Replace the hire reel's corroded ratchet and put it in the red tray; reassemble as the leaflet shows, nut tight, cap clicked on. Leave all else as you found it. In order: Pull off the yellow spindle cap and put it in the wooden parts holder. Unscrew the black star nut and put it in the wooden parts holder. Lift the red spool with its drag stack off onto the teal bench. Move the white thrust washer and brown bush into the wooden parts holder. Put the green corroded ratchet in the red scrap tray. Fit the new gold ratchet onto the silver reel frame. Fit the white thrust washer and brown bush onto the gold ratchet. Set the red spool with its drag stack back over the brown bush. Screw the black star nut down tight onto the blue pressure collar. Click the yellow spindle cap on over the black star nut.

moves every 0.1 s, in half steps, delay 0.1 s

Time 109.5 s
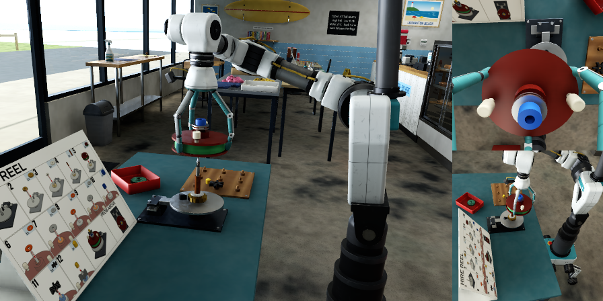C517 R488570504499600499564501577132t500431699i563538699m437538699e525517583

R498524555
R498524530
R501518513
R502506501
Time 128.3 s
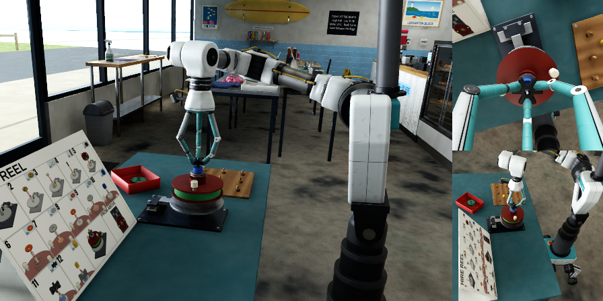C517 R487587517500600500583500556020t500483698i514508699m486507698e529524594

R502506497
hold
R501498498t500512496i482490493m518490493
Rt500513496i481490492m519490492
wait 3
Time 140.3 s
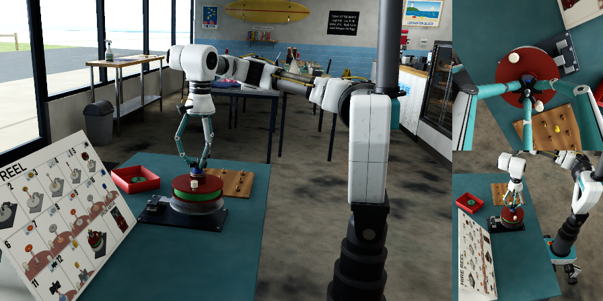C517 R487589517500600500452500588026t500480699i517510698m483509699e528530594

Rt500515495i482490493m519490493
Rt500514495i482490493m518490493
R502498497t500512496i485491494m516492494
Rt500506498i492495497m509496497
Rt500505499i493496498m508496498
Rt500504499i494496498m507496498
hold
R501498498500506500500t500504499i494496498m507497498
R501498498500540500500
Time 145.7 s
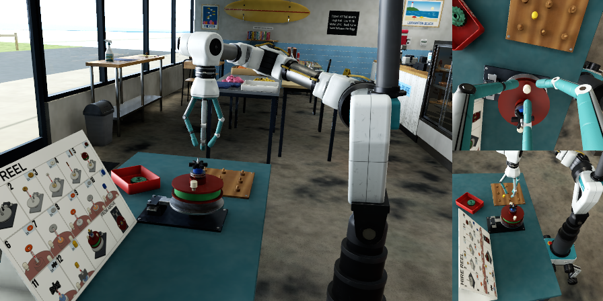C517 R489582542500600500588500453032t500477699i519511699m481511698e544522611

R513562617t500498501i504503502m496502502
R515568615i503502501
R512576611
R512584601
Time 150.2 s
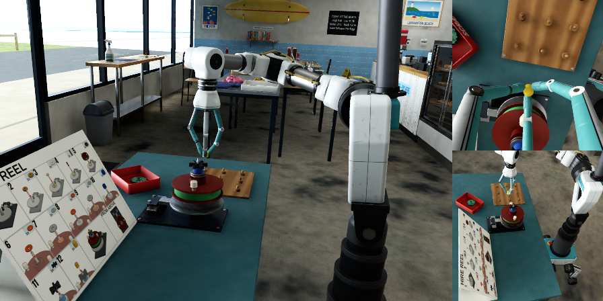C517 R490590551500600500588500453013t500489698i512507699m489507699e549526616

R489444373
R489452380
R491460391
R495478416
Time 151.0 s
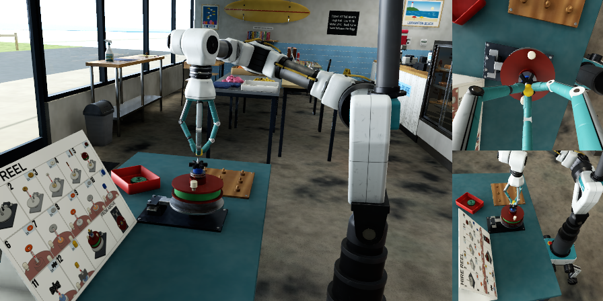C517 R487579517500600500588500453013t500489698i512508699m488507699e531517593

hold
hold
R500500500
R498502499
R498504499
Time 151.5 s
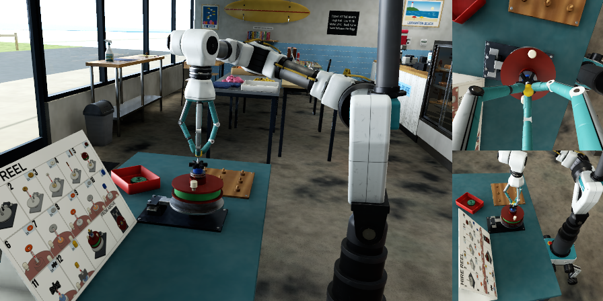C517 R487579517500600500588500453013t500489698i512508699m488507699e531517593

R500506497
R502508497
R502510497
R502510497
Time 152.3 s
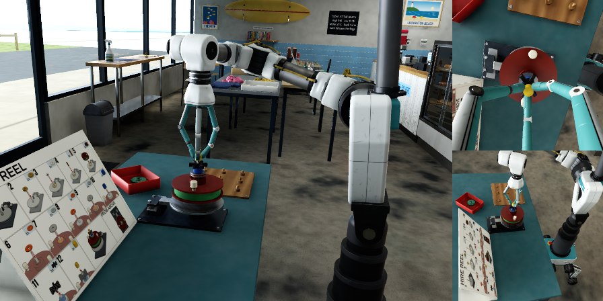C517 R487583517500600500588500453013t500489698i512507699m488507699e530519594

hold
R501498498
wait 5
Rt500511496i484491493m518491492
Rt500519493i474485488m527486487
R502500497t500521491i471484486m529484485
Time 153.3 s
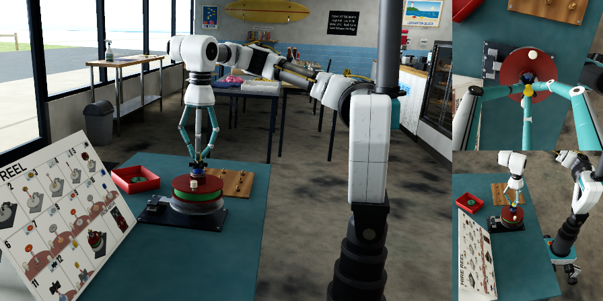C517 R487583517500600500588500453013t500489698i512507699m489507699e530519594

R502504497t500521492
R502508497
R501512498m529484486
R501514498
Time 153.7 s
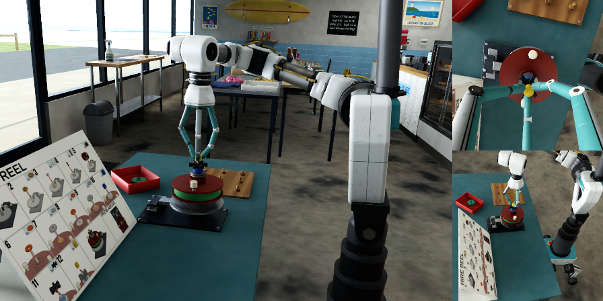C517 R487583517500600500588500453012t500490698i512507698m489506698e530519594

R501516498
R501518498
hold
R501498498
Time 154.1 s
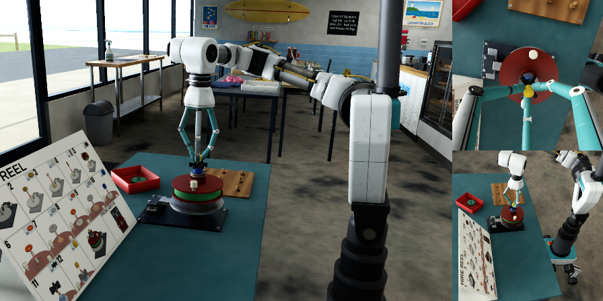C517 R487584517499600500588500453011t500490698i511507698m490506698e530520594

Rm528487487
hold
hold
hold
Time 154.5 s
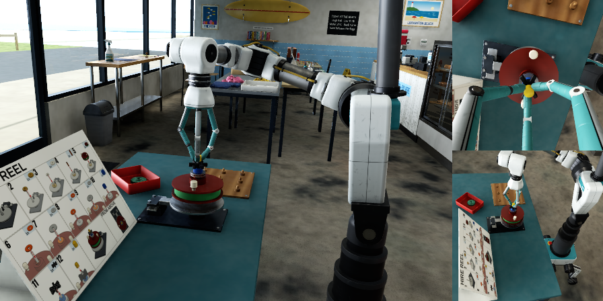C517 R486584517500600500588500453011t500490698i511507698m490506698e530520594

hold
Rt500512496i482490493m518492493
Rt500502499i497498499m503499499
Rt500499500i501500500m499500500
Rt500499500i501501500m499501500
Rt500499500i501501500m499501500
Rt500498500i502501500m499501500
R502498497t500493500i504502500m496502500
Rt500493501m496503501
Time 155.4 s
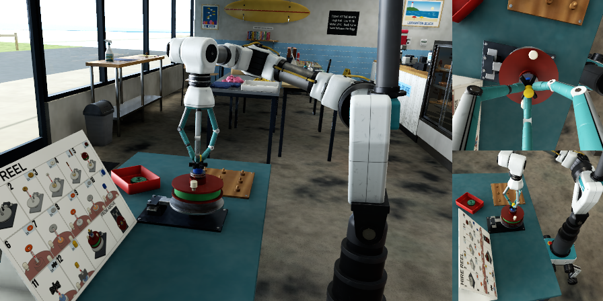C517 R487584517500600500588500453018t500486698i514509699m486508698e530520594

Rt500494501i503501501m496502501
hold
R502492497t500494501i505503501m495503501
R502478497t500489501i509505500m491506500
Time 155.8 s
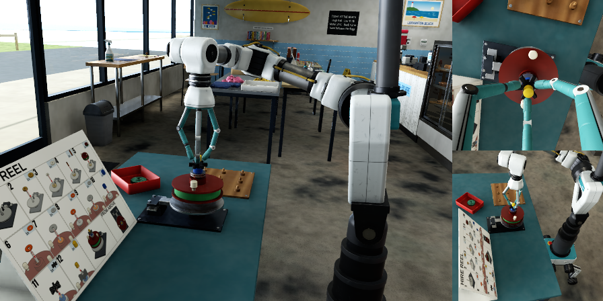C517 R487584517500600500588500453029t500479699i518510700m482510699e530520594

R502454497t500485500i513508500m487508500
R502426497t500484500i515509500m485509500
R502404497t500483500i515509500m484509500
R502392497t500486500i513507500m487507500
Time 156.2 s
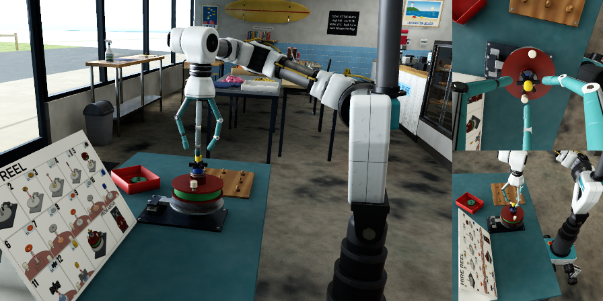C517 R487576517500600500588500453066t500460700i534520700m466520700e531517593

R502396497
R504416498i504502500m496502500e512456489
R504442498t500499500e510464490
R502470497e510476497
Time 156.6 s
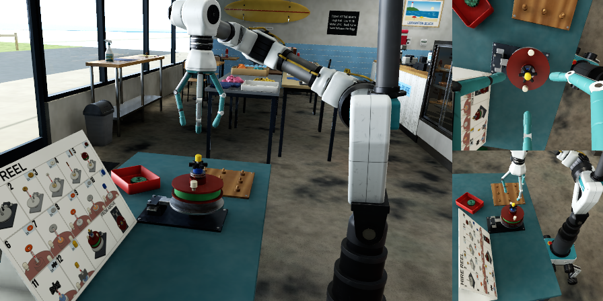C517 R487559517500600500588500453089t500449699i544525700m456525700e532508591

hold
hold
hold
hold
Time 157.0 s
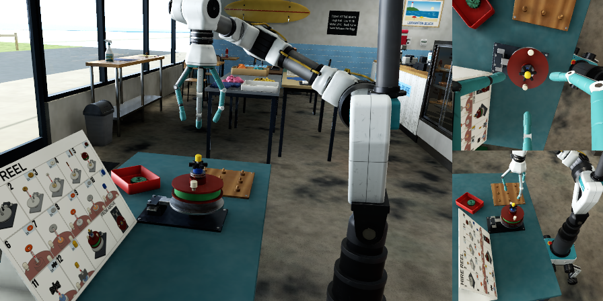C517 R487557517500600500588500453089t500449699i544525700m456526700e533505590

hold
hold
hold
hold
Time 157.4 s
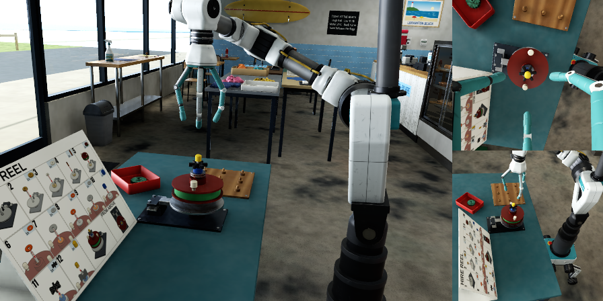C517 R487557517500600500588500453089t500449699i544525700m456526700e533505590

hold
hold
hold
hold
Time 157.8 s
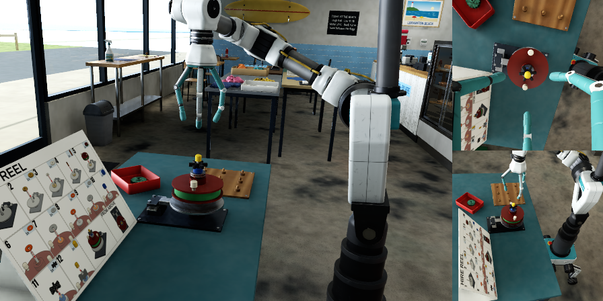C517 R487557517500600500588500453089t500449699i544525700m456526700e534505590

done
